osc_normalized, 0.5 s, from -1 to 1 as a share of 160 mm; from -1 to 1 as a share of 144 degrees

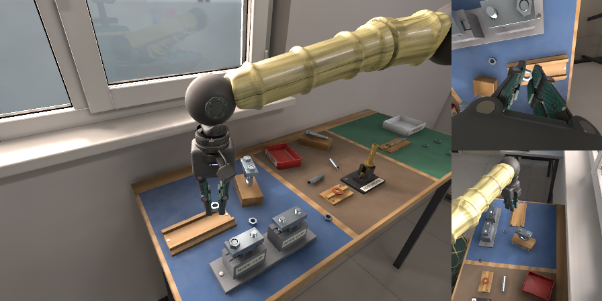R 607 112 105, 0 0 -100, 28 96 0, 15. Camera 238 228 465, 80 -31 -51, -36 -93 -1

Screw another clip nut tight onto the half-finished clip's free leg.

[-0.478, -0.288, 0.125, 0.003, 0.003, 0.408, 0.82]
